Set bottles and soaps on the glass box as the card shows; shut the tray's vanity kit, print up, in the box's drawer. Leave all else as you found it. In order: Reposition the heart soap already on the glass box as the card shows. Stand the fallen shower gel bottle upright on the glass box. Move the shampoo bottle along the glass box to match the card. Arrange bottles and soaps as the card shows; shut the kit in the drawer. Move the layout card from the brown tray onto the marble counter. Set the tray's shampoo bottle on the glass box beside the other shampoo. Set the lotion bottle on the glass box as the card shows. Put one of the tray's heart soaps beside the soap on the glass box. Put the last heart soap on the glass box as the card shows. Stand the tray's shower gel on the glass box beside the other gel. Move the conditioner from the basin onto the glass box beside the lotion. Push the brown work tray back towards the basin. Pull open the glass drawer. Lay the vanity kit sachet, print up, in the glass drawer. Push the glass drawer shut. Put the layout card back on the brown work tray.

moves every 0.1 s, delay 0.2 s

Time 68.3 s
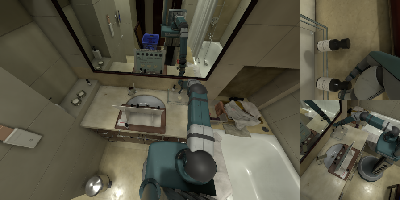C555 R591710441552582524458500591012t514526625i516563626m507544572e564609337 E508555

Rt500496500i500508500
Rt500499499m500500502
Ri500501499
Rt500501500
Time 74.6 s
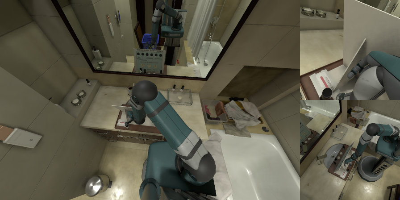C555 R451709341468594491463496593025t515519624i516575625m507544574e494575307 E508555

R495504495514482491500
R495504495514481491500
R495505494514481491500
R495505493515481491500
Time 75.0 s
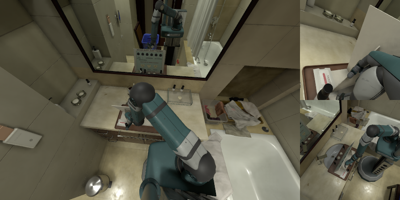C555 R450711339481598503439486578025t515519624i516575625m507544574e491577306 E508555

R495505493515482491500
R495504494515482491500
R495505494515482491500
R496505493515482491500
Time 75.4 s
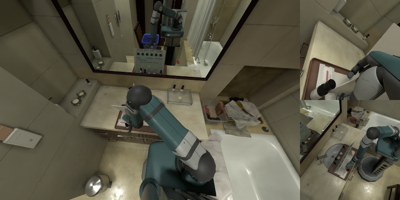C555 R448713338491597521418481555025t515519624i516575625m507544574e488579305 E508555

R496505493515482491500
R496505494516483492500
R496506494516483492500
R496506493516483491500
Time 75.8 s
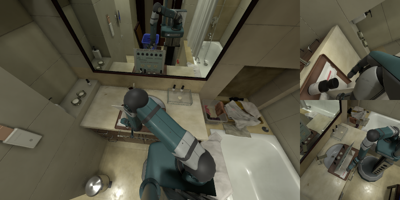C555 R446715336496591541405483527025t515519624i516575625m507544574e485582303 E508555

R496506493516483491500
R497506494516484492500
R497506495515486493500
R498508497512489494500
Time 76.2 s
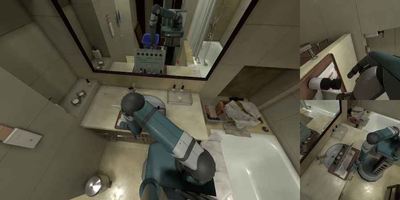C555 R445717334494579561400492500025t515519624i516575625m507544574e482587302 E508555

R499510500509493496500t500505500i500496500
R499513503505497498500
R499513505t500505500
R500509503t500504500i500497500
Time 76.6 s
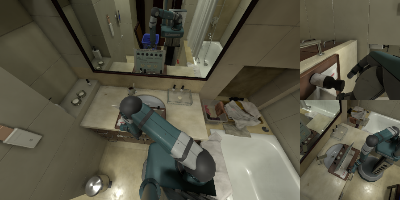C555 R444721334491571570401500488020t515522624i516572625m507544574e480592302 E508555

Rt500504500i500497500
Rt500504500i500497500
Rt499504500i499497500
Rt499504500i499497500
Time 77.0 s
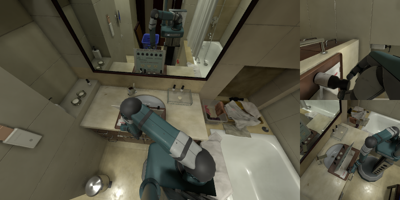C555 R444723335491571570401500488014t516527624i516569625m507544574e479595303 E508555

Rt500504500i500497500
Rt500504500i500496500
Rt501500500i500499500
Rt500501500m500500499
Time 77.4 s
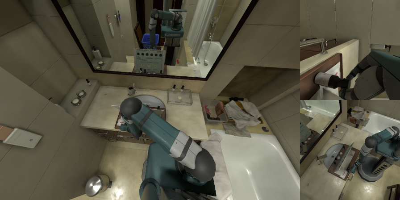C555 R444723335491571570401500488009t515530625i515567625m507544574e479595303 E508555

Rt500501499m500500498
Rt500503499i500498499
hold
Ri500498500
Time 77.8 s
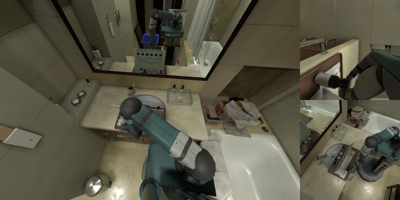C555 R444723335491571570401500488010t515530624i515566625m507544573e479595303 E508555

hold
R500495500
R500487500
R500476501
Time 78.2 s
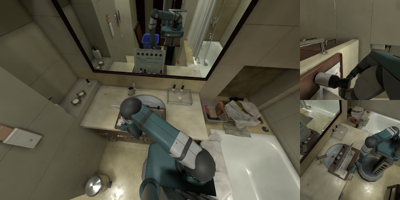C555 R444722335491571570401500488009t515530624i515566626m507544572e480594302 E508555

R500464502
R499454503
R499449503m500500499
R499446504
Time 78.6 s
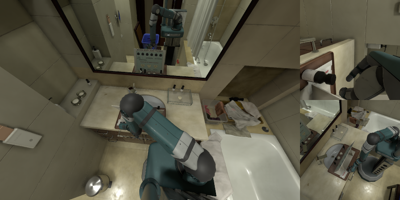C555 R444708336491571570401500488007t515532624i515565625m507544572e483580300 E508555

R500456504t500503500i500495500m499500502
R501478503
R500495502500500500500i501495500
Rt500503501i501495500m500500501
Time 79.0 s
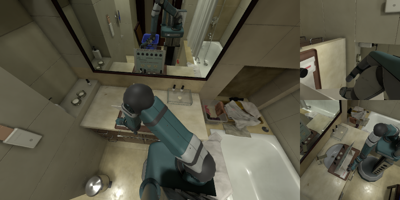C555 R443691337492571570401500488003t515534624i515562626m506543573e491565295 E508555

R500500500i501495500
Rt500503500i500495500
Rt500505500i500495500
Rt500506500i501495500
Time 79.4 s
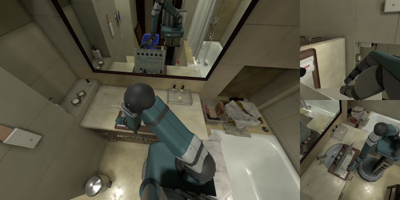C555 R443691337492571570401500488000t515537625i516556626m506543574e491565295 E508555

R500501500499501500500i501495500
R501502500497503502500t500502499
R501504500494505503500t500503499i500495499m500500499
R500507501489509505500i500497499
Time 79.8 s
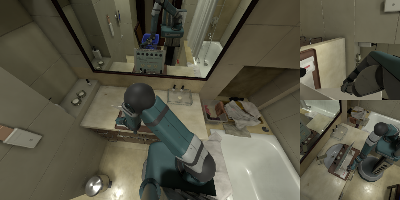C555 R443692337492573568400498491000t515540625i517552626m506543574e491565295 E508555

R500510501485513508500m500500498
R501512502483515509500
R501513502482516509500
R501512502482517510500
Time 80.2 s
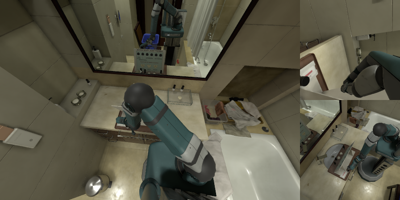C555 R444696337495584555401489509000t515540625i516552626m506543572e491567297 E508555

R502513501482518510500
R502513501483518510500
R502513502483518510500
R502514502483518509500
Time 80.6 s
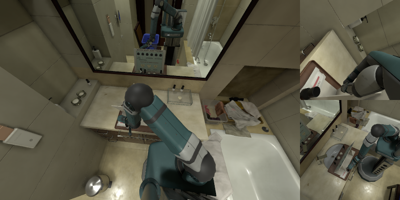C555 R444702336494594533409481538000t515540625i516552626m506543572e490571300 E508555

R502514502483518509500
R502514502483519510500
R503514501484519510500
R503515501484519509500
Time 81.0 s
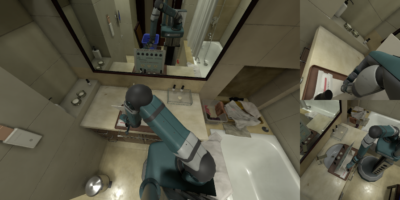C555 R444708336486598511426482565000t515540625i516552626m506543572e489575303 E508555

R503514501484519509500t500503499
R503514501485519509500
R503514501486518509500
R502515501489515507500
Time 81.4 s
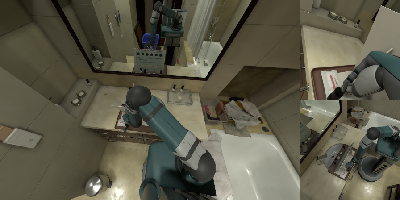C555 R445715336472596492453493588000t515540625i516552626m506543572e488580306 E508555

R501515500492510505500
R499515500496505502500
R499517499t499502499
R499517499499500499500i501497499
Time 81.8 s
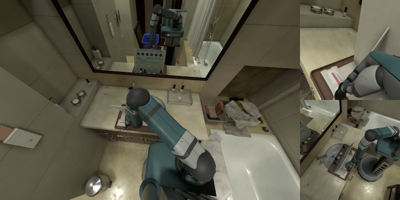C555 R444719337464592487465499594000t517542624i516553626m506543572e486585308 E508555

hold
hold
Rt497502500i500496499
hold
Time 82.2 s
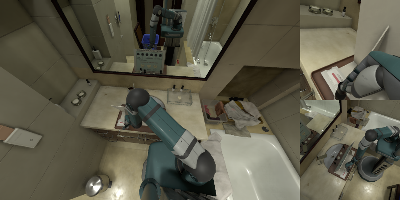C555 R443719337463592487465499594000t518541624i517553626m506543572e486585308 E508555

hold
R501514499
R501511500
R501508500
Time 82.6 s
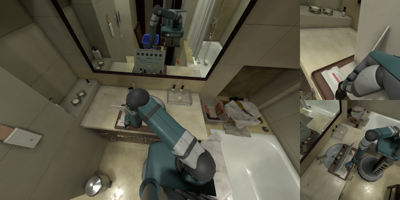C555 R443719336463592487465500594000t518542624i517553626m506543572e486585308 E508555

R501505500
R501503500
R501500500
R501497500
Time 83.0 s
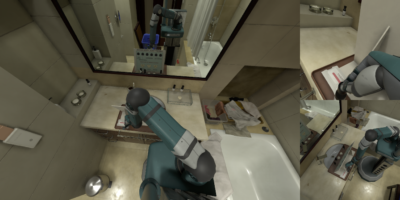C555 R444718336464592486465501594000t517541625i517552626m506543572e487584307 E508555

R500495501
R500493500t499497500i499503501
R501492500t499486500i498516502m500500501
R500493500t500480499i499521500m500500502
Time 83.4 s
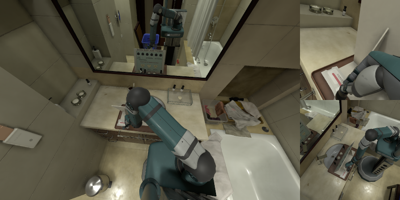C555 R444717335465592486465501594000t516540625i516552626m506543572e488582307 E508555

R500495500t500482499i499521500
Ri499515498
R500498500t500495500i500506498
hold
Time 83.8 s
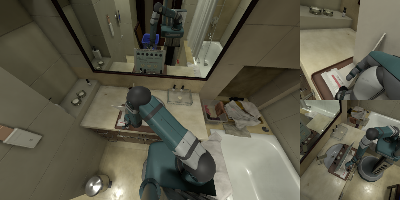C555 R444714336465592486464501593022t515521624i515574627m506543574e489580306 E508555

hold
hold
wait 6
R501506501
R502511501
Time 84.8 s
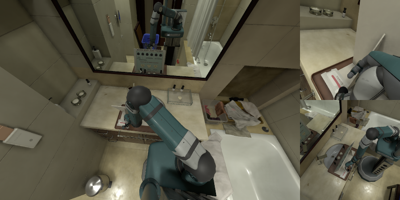C555 R444714336465592486464500593025t515519624i515575625m506543574e489580306 E508555

R502514501
R501515501t500506500i500496500
R500515501
R499513500i500496500
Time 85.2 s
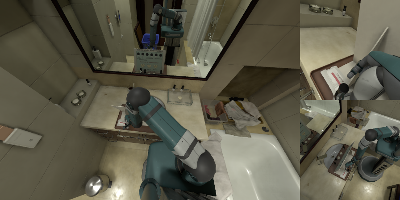C555 R445720336465593486465500594024t515520624i515574625m506543574e487585308 E508555

R499507500500500501500t500505500i500496500
Rt500504500i500496500
Rt500504500i500496500
Rt500504500i500496500
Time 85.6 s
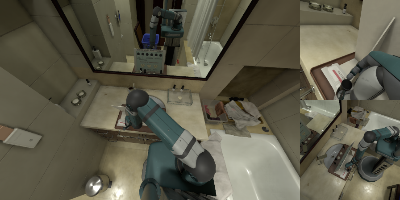C555 R444723336464592486465500594014t515526624i516569625m506543574e486589308 E508555

Rt500504500i500496500
Rt500504500i500496500
Rt499500500i499500500
Rt500501499i500499499m500500499
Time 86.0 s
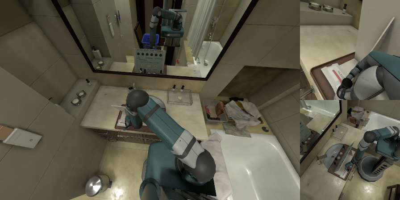C555 R444723336464592486465500594009t516530625i516566626m506543574e486589308 E508555

hold
Rt500503499i500497499m500500498
hold
Ri500498500
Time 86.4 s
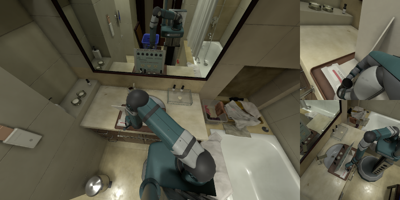C555 R445723336464592486465500594010t515530624i515566625m506543573e486589308 E508555

hold
Ri500498500
R501496500500500500500
R503488500
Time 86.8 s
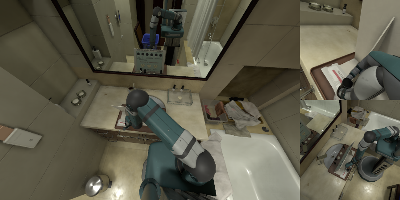C555 R445723336464592486465500594009t515530624i515566625m506543572e486589308 E508555

R505477500500501500500
R507465499
R509456496
R511451492
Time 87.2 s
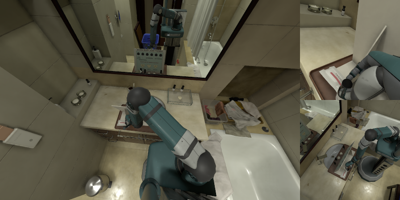C555 R446714336464592487466500594008t515531624i515565625m506543572e490580306 E508555

R512450491
R512450491500501500500t500502500i500496500m500500502
R508468494
Rt500502500i500496500
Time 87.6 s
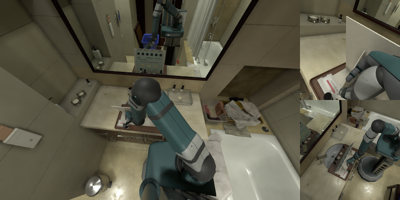C555 R452691332464592488467499594005t515533624i515563625m506543573e499560299 E508555

Rt500502500i501496500
R499500501t500503500i501496500
R501499500i501496500
Rt500497500i500496500
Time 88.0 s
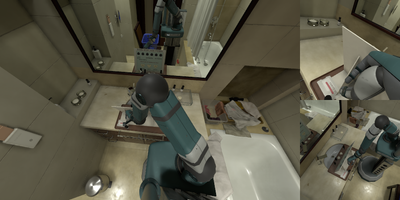C556 R452690332464592487467500594001t515535624i516558625m506543574e501558297 E508555

Ri500496500
Ri500496500
Ri501496500
Rt500501500i500499499
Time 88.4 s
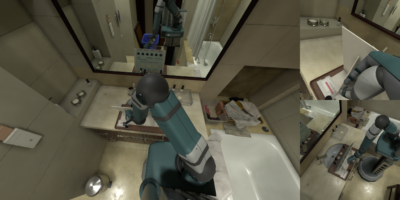C555 R452690332464592487467500594001t515533624i516554625m506543574e501558297 E508555

Rt500502500m500500499
Rt500504501i500499500m500500501
hold
Rt500504500m500500501
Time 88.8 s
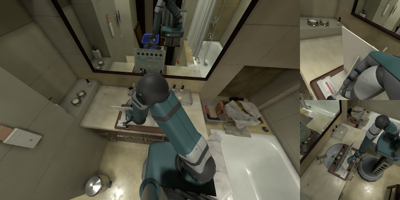C555 R452690332464592487467500594000t515534624i517552625m506543573e501558297 E508555

Rt500506500
Rt500506500i500499500
hold
Rt500502499i500497499
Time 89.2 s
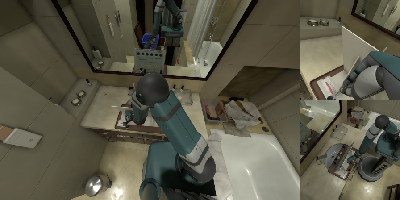C555 R452690332464592487467500594000t515539625i517552626m506543574e501558297 E508555

Rt500503499m500500499
Rm500500498
Rt500503499
Rm500500498
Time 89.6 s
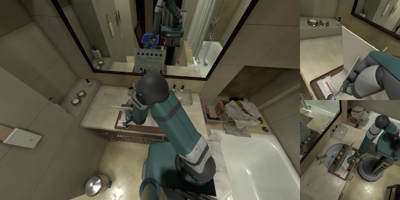C555 R452690332464592487467500594000t515540625i517552626m506543573e501558297 E508555

hold
hold
hold
hold
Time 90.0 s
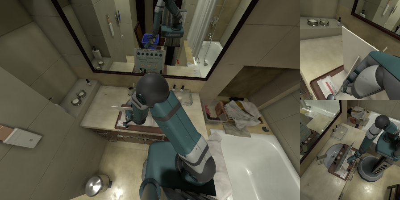C555 R452690332464592487467500594000t515540625i517552626m506543572e501558297 E508555

hold
R494499497501497499500t500499500i500501500
R488499494502492497500t500487501i499514502m500500501
R480500492504487494500t500474500i499526501m500500502
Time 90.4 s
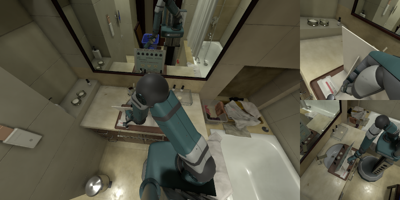C555 R451690331465593487464499593000t515539625i516552626m506543572e500558296 E508555

R473503492506483492500t500471500i499527500
R470509493507480490500t500479499i499522498m500500502
R469515495508479489500
R469522499509478489500
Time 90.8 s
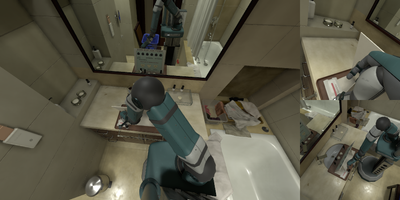C555 R442692329479597488444498583034t515512625i515579626m506543574e496560294 E508555

R471529504510478489500
R473535508510478489500
R476540511510479489500
R479541513509481490500
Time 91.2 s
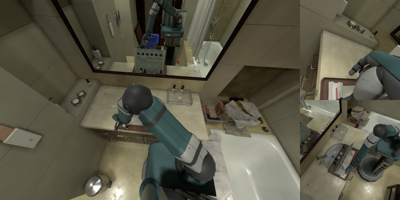C555 R430704331498600498420499561040t515508624i515585625m506543574e487571296 E508555

R483539514508483491500
R488530511506488494500
R493520508504492496500
R497510504502496498500
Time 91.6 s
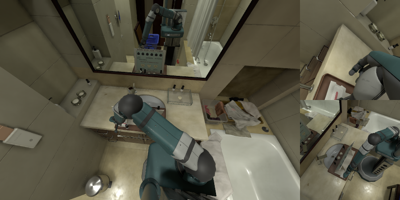C555 R423721337511599511408506539040t515508624i515585625m506543574e480588299 E508555

hold
hold
hold
hold
R502505500i500501500
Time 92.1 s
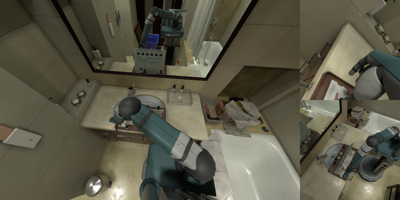C555 R423722338512598513407506537040t515508624i515585625m506543574e479590300 E508555

R504511500500501501500
R506519500499502501500
R507524500499503500500
R506523501499502500500
R505519500499502500500
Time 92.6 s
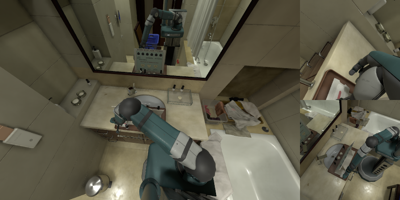C555 R424728338511599512408506539041t515508624i515585625m506543574e478596302 E508555

R505515499
R505513500500501501500
R504511500
R503510500
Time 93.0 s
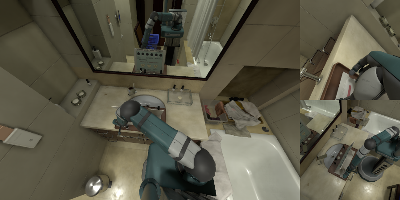C555 R427737338512599510409506541041t515508624i515585625m506543574e478602303 E508555

R502506500
R501502500
R501500500500500500500
hold
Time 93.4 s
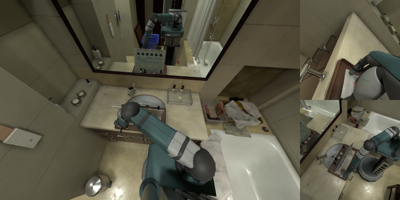C555 R427739338511599511409506541041t515508624i515585625m506543574e478604303 E508555

hold
R500502500
R500505500
R501508500
